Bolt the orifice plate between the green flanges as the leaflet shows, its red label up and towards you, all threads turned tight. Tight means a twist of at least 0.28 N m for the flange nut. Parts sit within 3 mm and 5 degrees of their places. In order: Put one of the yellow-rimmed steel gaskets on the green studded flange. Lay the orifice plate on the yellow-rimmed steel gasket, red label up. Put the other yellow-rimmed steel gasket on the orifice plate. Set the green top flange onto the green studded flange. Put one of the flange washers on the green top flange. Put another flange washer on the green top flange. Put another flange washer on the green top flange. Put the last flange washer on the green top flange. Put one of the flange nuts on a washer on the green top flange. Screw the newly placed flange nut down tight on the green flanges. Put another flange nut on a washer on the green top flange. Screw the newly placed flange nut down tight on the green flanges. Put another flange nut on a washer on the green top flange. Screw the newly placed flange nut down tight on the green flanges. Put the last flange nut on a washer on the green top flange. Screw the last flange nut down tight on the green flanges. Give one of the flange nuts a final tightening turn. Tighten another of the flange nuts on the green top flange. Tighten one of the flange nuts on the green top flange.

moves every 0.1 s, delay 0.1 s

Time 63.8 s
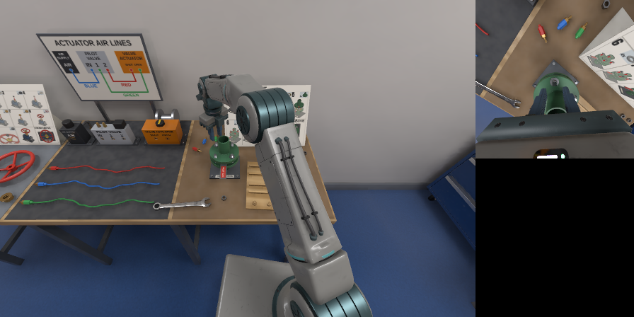C548 R480646410500600500570500571032e515562333

R521483489499498500500
R527494485
R536505481500498500500
R543511478500498500503
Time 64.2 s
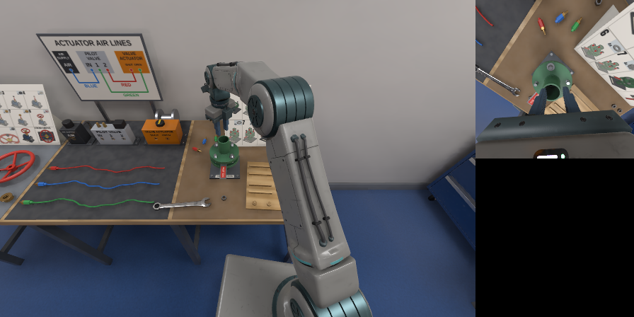C548 R488638406500600500568500573032e521554327

R548515475500498500500
R549518475500498500500
R549519475500497500500
R549520475
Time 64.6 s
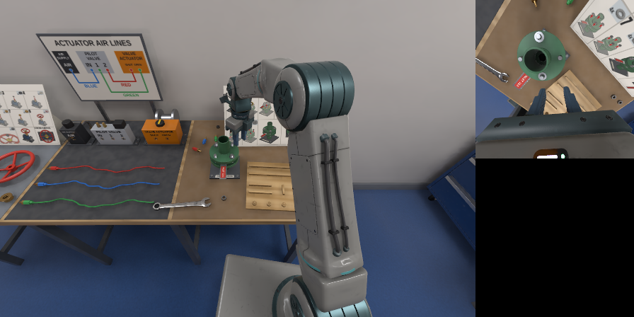C548 R507644396500600500566500575035e531544320

R548520475499498499500
R548521475499497499500
R548521476500497500500
R548522476500498500503
